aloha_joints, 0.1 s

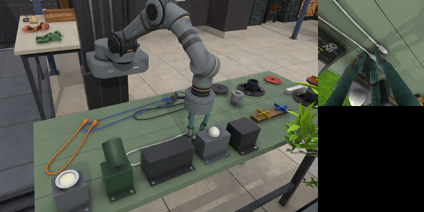R joints -10 -9 47 84 -15 57 -85, 626 162 839, 0 0 -100, -100 3 0, 34. Torso joints 715. Base. Camera 1127 -250 1391, -74 38 -55, 44 90 4
[-0.167, -0.151, 0.822, 1.470, -0.261, 0.991, -1.489, 0.27, 0.715, 0.000, 0.000, 0.000]

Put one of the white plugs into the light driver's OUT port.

[-0.168, -0.151, 0.832, 1.462, -0.261, 0.988, -1.487, 0.27, 0.715, 0.000, 0.000, 0.000]
